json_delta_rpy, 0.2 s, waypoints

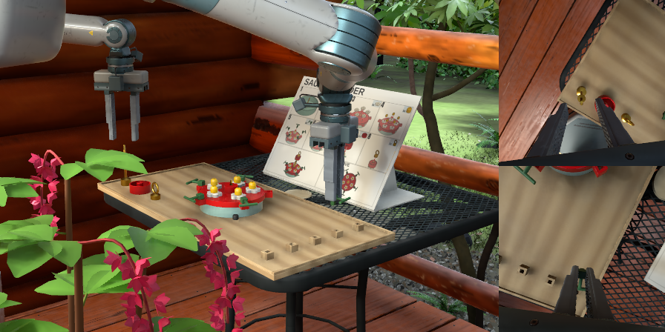R 574 -454 812, 1 -2 -100, 99 -13 1, 13. L 571 131 876, 0 0 -100, 31 -95 0, 49. Camera -816 -1031 1292, 84 48 -27, 50 -87 0

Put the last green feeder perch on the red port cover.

{"right": {"position": {"x": 21.1, "y": 104.0, "z": 10.0}, "rotation": {"roll": -1.2, "pitch": 0.4, "yaw": 23.3}, "grip": 0.00}, "left": {"position": {"x": 0.0, "y": -0.1, "z": 0.1}, "rotation": {"roll": 0.1, "pitch": -0.1, "yaw": -0.7}}}
